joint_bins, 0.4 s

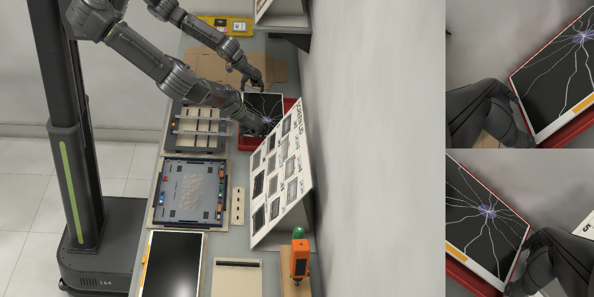R joints 58 18 -109 68 18 -43 97, 552 -67 56, 1 5 -100, 100 1 1, 39, tips 9 5 105, 11 77 106, 5 37 61, -8 34 54, -18 33 49. L joints 22 29 -45 75 14 -42 43, 549 206 57, 1 -5 -100, -100 -2 -1, 38, tips 10 -5 104, 11 -73 105, 5 -37 61, -8 -34 54, -18 -33 49. Torso joints 926. Base. Camera 513 -1693 1340, -3 77 -64, 100 5 2

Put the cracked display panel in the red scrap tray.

126 124 128 119 129 132 126 125 128 128 128 128 128 128 128 128 128 128 128 128 128 128 128 130 125 127 120 129 132 126 116 128 128 128 128 128 128 128 128 128 128 128 128 128 128 128 128 128 128 128
